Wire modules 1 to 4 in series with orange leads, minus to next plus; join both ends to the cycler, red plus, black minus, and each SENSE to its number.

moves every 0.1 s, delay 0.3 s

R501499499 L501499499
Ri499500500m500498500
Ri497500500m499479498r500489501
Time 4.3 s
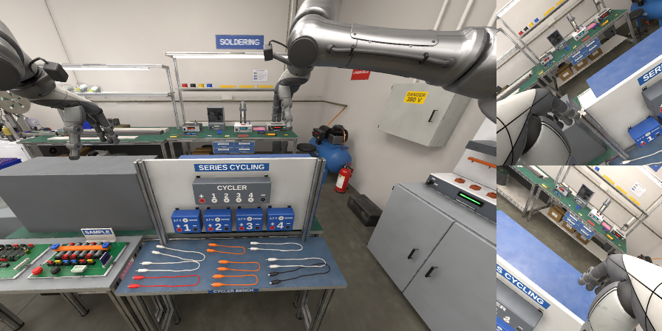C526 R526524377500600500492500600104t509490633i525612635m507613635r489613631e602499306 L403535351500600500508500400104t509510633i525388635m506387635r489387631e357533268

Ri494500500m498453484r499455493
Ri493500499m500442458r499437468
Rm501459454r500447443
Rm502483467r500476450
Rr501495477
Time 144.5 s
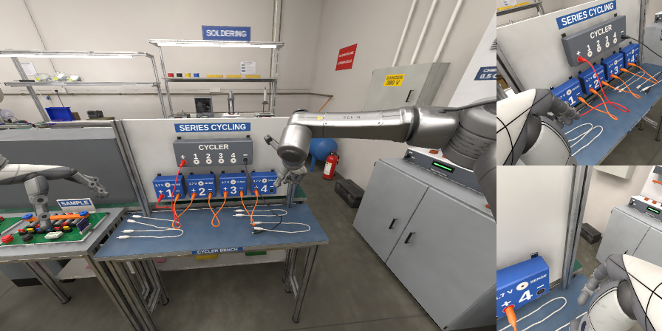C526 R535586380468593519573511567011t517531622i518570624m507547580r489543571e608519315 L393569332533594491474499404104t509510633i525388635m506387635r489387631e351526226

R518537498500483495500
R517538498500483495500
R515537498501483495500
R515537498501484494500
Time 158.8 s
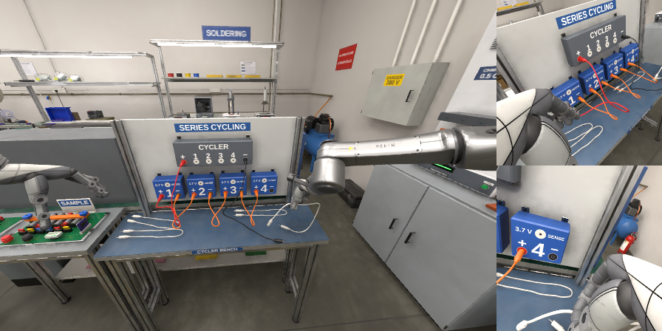C526 R542603374473596507527500596000t519544623i520555623m507548568r489547560e620521306 L393569332533594490474499404104t509510633i525388635m506387635r489387631e351526226

R514537501502501503500t502522489i504481487
R518536500501502503500t503522489
R521535499501502503500t502520490i503483489
R523533499501501502500t502516493i503487492r500500499
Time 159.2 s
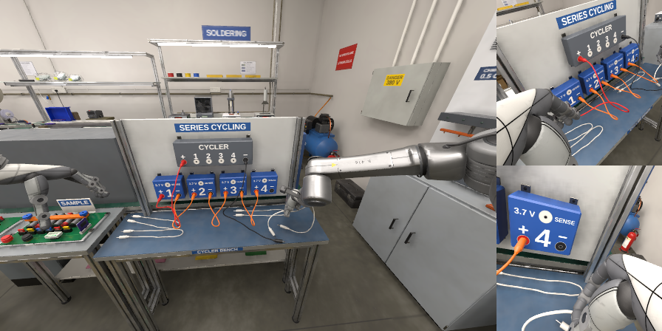C526 R540618379470595509529500596000t519545622i520555623m507548568r489547560e616530313 L393569332533594490474499404104t509510633i525388635m506387635r489387631e352526226

R525531499501502502500t501511496i501491495m500501499
R522526499501502502500t501511496m500501500
R517521499501501502500t501511496
R510512499t501511495
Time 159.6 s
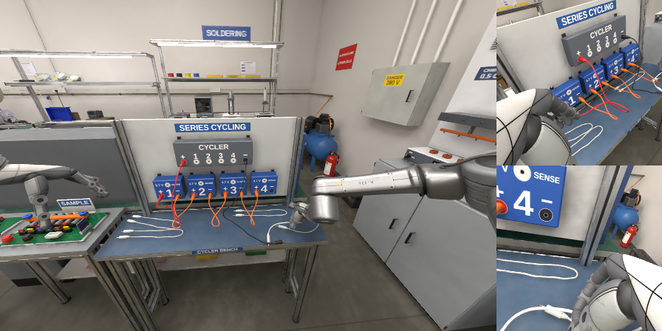C526 R548633380467594511531500595000t519545622i520555623m507548568r489547560e621540312 L393569332533594490474499404104t509510633i525388635m506387635r489387631e351526226

Rt501511495r500500501
Rt501511495
Rt501511496
Rt501511496
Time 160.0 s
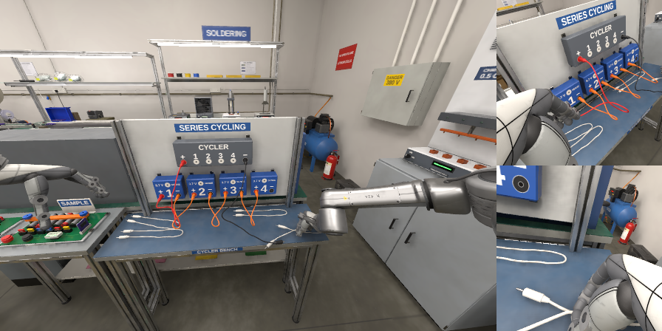C526 R556643380464593512533500595000t519544622i520555623m507549567r489547559e624546310 L393569332533594490474499404104t509510633i525388635m506387635r489387631e351526226

Rt501511496
Rt501511495
Rt501511495
Rt501511496
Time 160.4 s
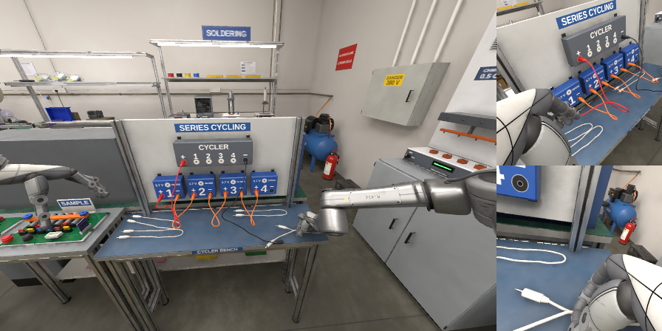C526 R556643380465593512533500594000t519544622i520555623m507549567r489547560e624546310 L393569332533594490474499404104t509510633i525388635m506387635r489387631e351526226

Rt501511496
R502496503t501511496e496495503
R505490510t501511496
R507481514500501500500t501511496
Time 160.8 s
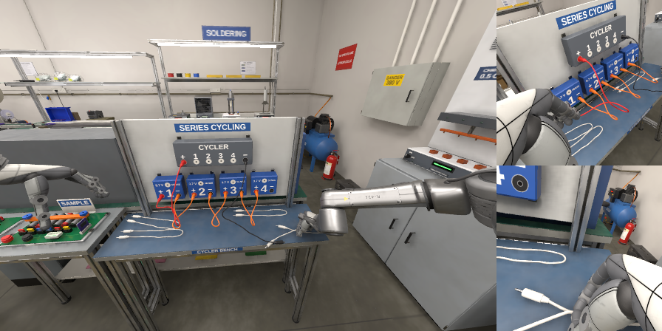C526 R556643380465593512533500594000t519544622i520555623m507549567r489547560e624546310 L393569332533594490474499404104t509510633i525388635m506387635r489387631e351526226

R506472514500502500500t501511495
R502466511t501511495
R499463506500501500500t501511496
R497461504500502500500t501511496
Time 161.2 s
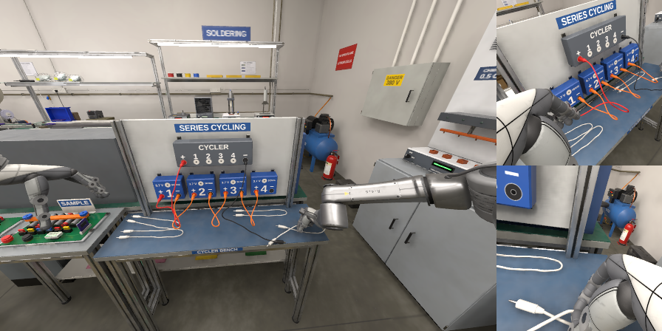C526 R557639384465593513533500594000t519544622i520555623m507549567r489547560e623542310 L393569332533594490474499404104t509510633i525388635m506387635r489387631e351526226

R496461503t501511496
R495462503500501500500t501511496e497481496
R494462504500501500500t501511496e494480498
R491464507500502500500t501511495e493485501
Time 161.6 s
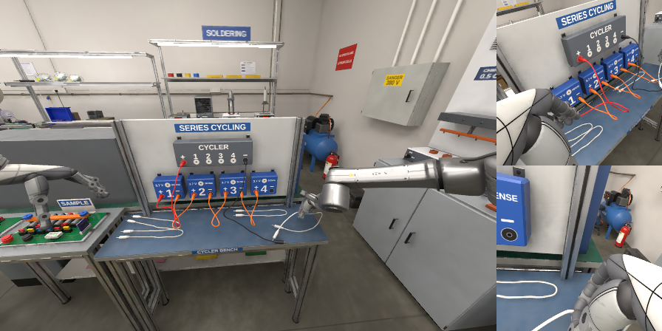C526 R557621388465593514536500593000t519544622i520555623m507549567r489547560e624532307 L393569332533594490474499404104t509510633i525388635m506387635r489387631e351526226

R488468511t501511495e490489505
R487478514500501500500t501511496
R488489517t501511496
R491497514t501511496
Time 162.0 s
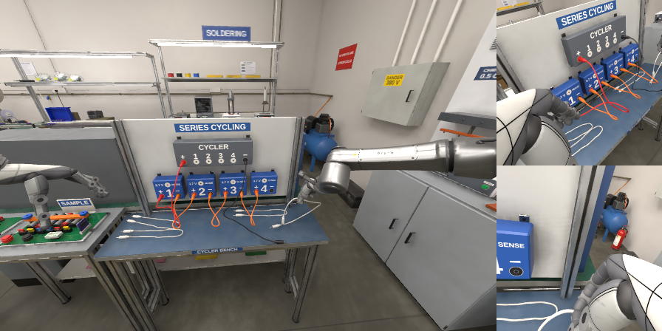C526 R553605391466593515538500592000t519544622i520555623m507549567r489547560e621524307 L393569332533594490474499404104t509510633i525388635m506387635r489387631e351526226

R496499507t501511496
Rt501511496
Rt501511495
Rt501511495
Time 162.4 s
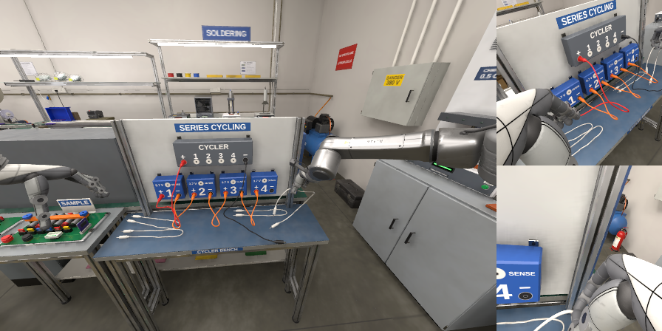C526 R549601397466593514539500592000t519544622i520555623m507549567r489547560e616524310 L393569332533594490474499404104t509510633i525388635m506387635r489387631e352526226

Rt501511496
Rt501511496
Rt501511496
Rt501511496
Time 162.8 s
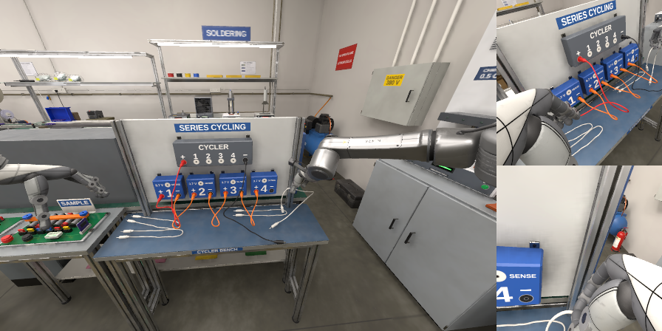C526 R548601397466593515539500592000t519544622i520555623m507549567r489547560e616524310 L393569332533594491474499404104t509510633i525388635m506387635r489387631e351526226

Rt501511496
R501499499500501500500t501511495
Rt501511495
Rt501511496
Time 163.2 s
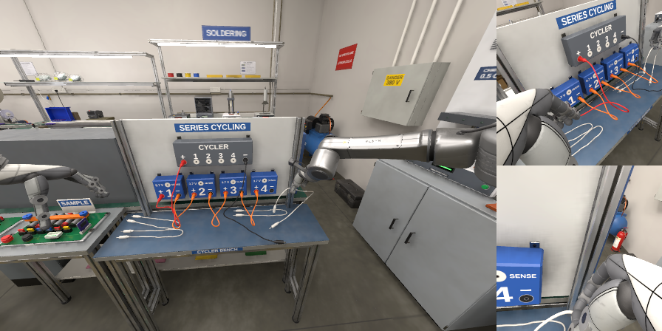C526 R549601397466593515539500592000t519544622i520555623m507549567r489547560e616524310 L393569332533594490474499404104t509510633i525388635m506387635r489387631e351526226

Rt501511496
Rt501511496
Rt501511496
Rt501511496
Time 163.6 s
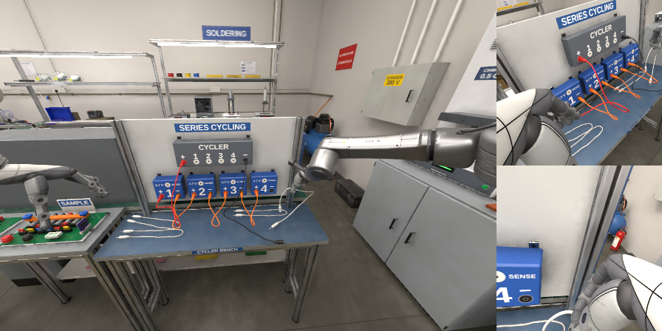C526 R549601397466593515540500592000t519544622i520555623m507549567r489547560e616524310 L393569332533594490474499404104t509510633i525388635m506387635r489387631e351526226

Rt501511495
Rt501511495
Rt501511496
Rt501511496
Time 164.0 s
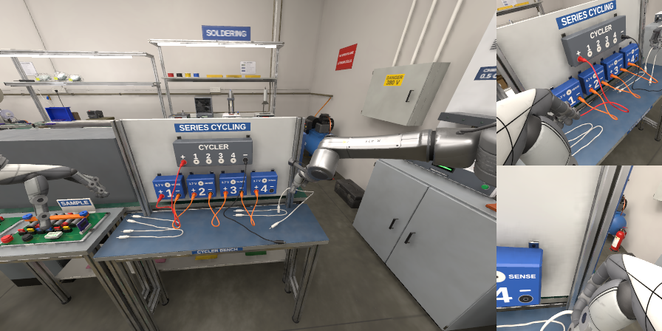C526 R549601397466593515540500592000t519544622i520555623m507549567r489547560e616524311 L393569332533594490474499404104t509510633i525388635m506387635r489387631e351526226

Rt501511496
Rt501511496
Rt501511496
Rt501511495
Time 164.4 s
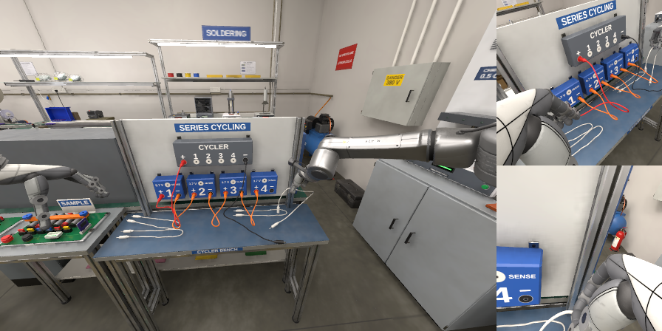C526 R549601397466593515540500592000t519544622i520555623m507549567r489547560e616524311 L393569332533594490474499404104t509510633i525388635m506387635r489387631e351526226

R498500498t501511495
R490503498500499500500t501511496
R483508498500498499500t501511496
R482515497500498498500t501511496
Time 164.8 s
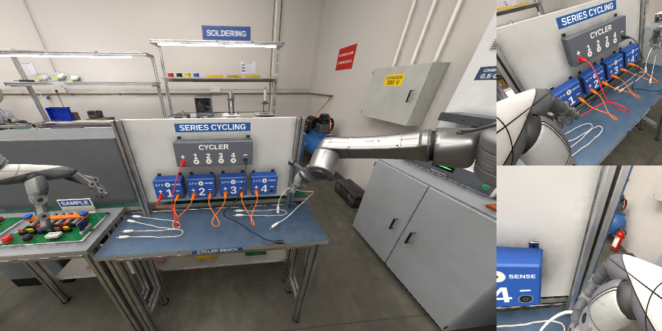C526 R549601397466593515540500592000t519544622i520555623m507549567r489547560e616524311 L393569332533594490474499404104t509510633i525388635m506387635r489387631e351526226

R488521497499498498500t501511496
R502523498499498498500t501511496
R516521499500498498500t501511495
R524519499500498498500t501511495
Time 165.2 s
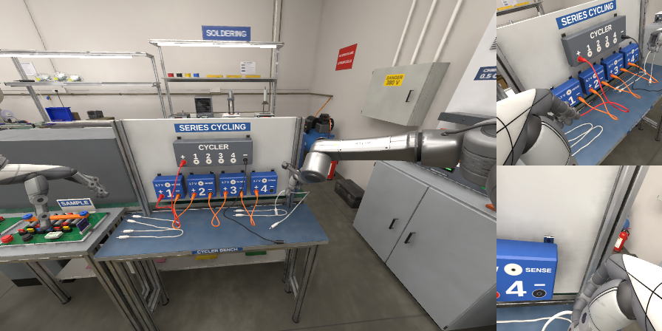C526 R543605397467593514538499593000t519544622i520555623m507549567r489547560e612525314 L393569332533594490474499404104t509510633i525388635m506387635r489387631e351526226

R526517499499498498500t501511495
R524518499499498498500t501511496
R522520499500498498500t501511496e506508498
R522521499500498499500t501511496
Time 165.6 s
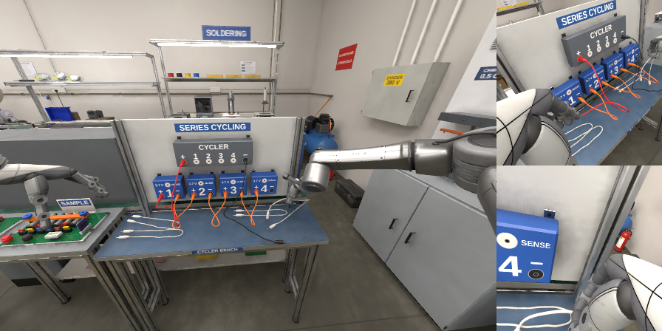C526 R547614397470595512535499594000t519544622i520555623m507549567r489547560e614530315 L393569332533594490474499404104t509510633i525388635m506387635r489387631e352526226

R520522499499498499500t501511496
R518524499499498498500t501511495
R517525499500498498500t501511495
R515526499500498498500t501511496
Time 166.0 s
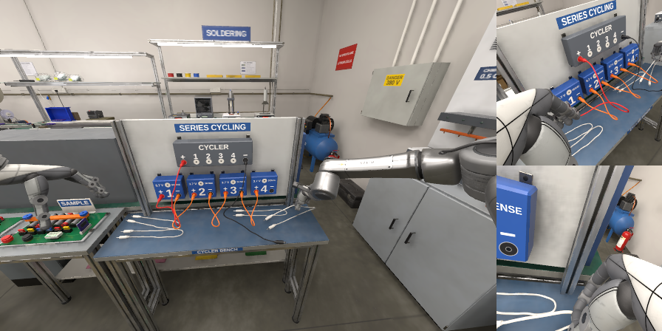C526 R557623396472596510532499595000t519544622i520555623m507549567r489547560e617534313 L393569332533594490474499404104t509510633i525388635m506387635r489387631e352526226

R512526498500498498500t501511496
R510523499499499498500t501512495
R508517499499499499500t501511495
R505509499t501511496
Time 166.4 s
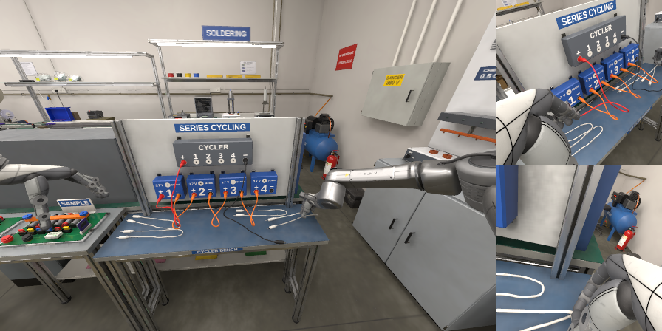C526 R565636396475597508528500596000t519544622i520555623m507549567r489547560e619541313 L393569332533594490474499404104t509510633i525388635m506387635r489387631e351526226

Rt501511496
Rt501511496
Rt501511495
R500499497t501511495
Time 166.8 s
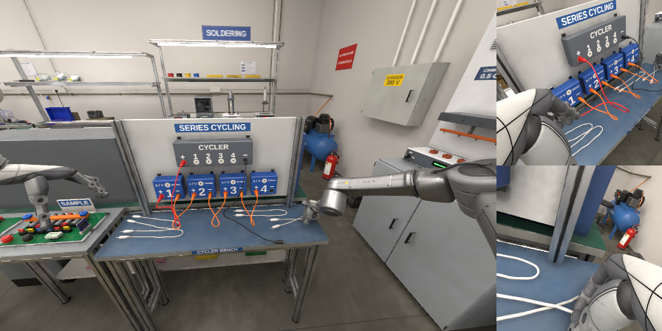C526 R568643396476597506527500596000t519544622i520555623m507549567r489547560e619544314 L393569332533594490474499404104t509510633i525388635m506387635r489387631e351526226

R500499490501501499500t501511496
R500499483501503499500t501511496
R498499478500503500500t501511496e504496496
R497500476500503500500t501511495
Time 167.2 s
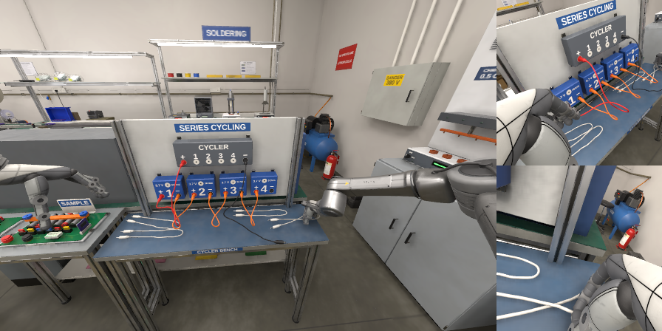C526 R568643395476597507527500596000t519544622i520555623m507549567r489547560e619544314 L393569332533594490474499404104t509510633i525388635m506387635r489387631e351526226

R496500478500503499500t501511495
R496500482499503500500t501511496
R497500490t501512496
R500500497500500500500t501511496
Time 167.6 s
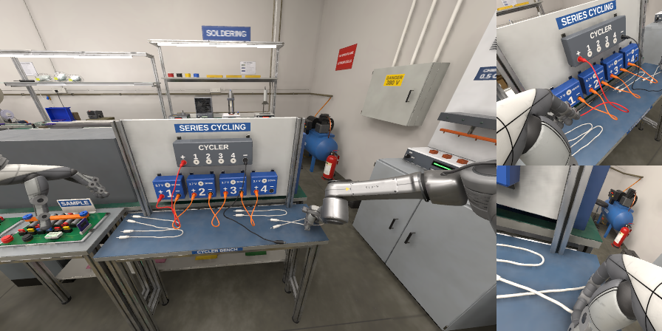C526 R567643386477597509531499595000t519544622i520555623m507549567r489547560e622542311 L393569332533594490474499404104t509510633i525388635m506387635r489387631e351526226

Rt501511495
R500499499t501511495
Rt501510496i501492496m500499501
Rt500502498i500501498m500498503r500498503
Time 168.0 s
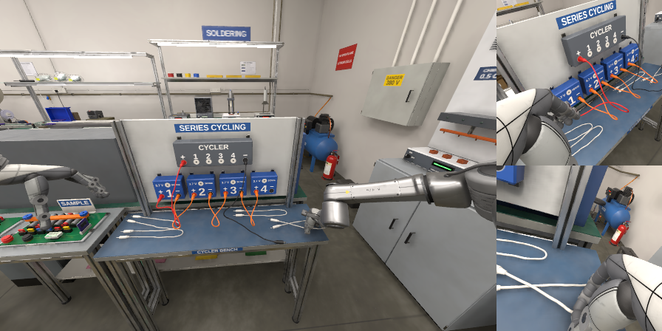C526 R566643383477597509533499594000t519544623i520555623m507549567r489547560e623542310 L393569332533594490474499404104t509510633i525388635m506387635r489387631e351526226

R500498499t498490500i498513500m500497506r500499506
Rt497483500i497519501m499500508r500498509
R501499499t497482501i498518501m499500506r500498507
Rt498490500i499510500m500501507r500499505
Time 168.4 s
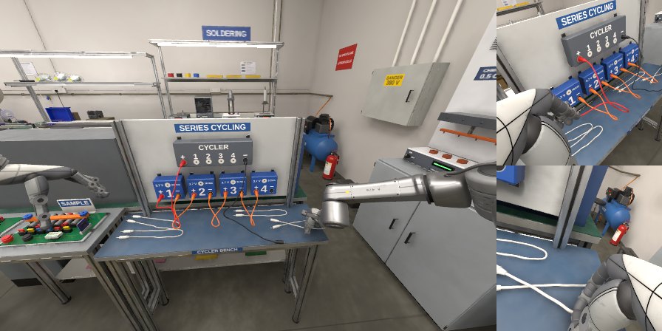C526 R566643383477597509533499594000t519544622i520556623m507547569r489546562e623542310 L393569332533594490474499404104t509510633i525388635m506387635r489387631e351526226

R501499499i500503500r500499502
R502496499m500500503r500500501
R502491498t500501500i500499500
R503486497
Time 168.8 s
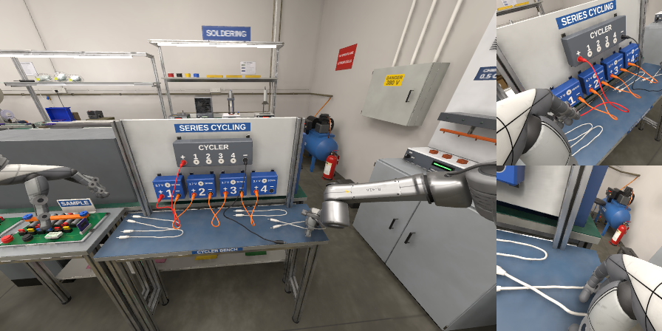C526 R566643383477597509533499594020t516526622i517576624m507547579r489544571e623542310 L393569332533594490474499404104t509510633i525388635m506387635r489387631e351526226

R505481497
R506476498
R506476498
R503486498
